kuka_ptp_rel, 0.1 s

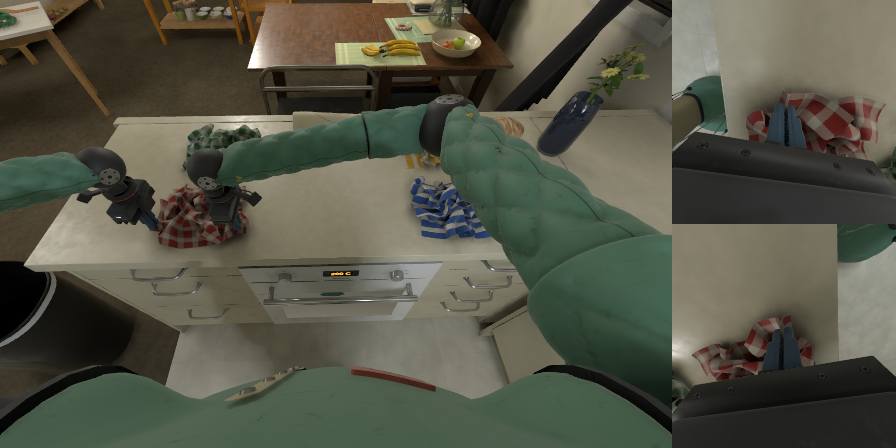R joints 76 2 -100 98 -106 82 8, 562 276 958, 0 1 -100, -100 -1 0, 2. L joints 86 81 -111 118 76 -68 -53, 566 512 957, 0 1 -100, 100 -6 0, 3. Torso joints 833. Base. Head 0 55. Camera 130 5 1584, 57 0 -82, 0 -100 0

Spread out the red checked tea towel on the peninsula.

R: GRIP(0.0)
L: GRIP(0.0)
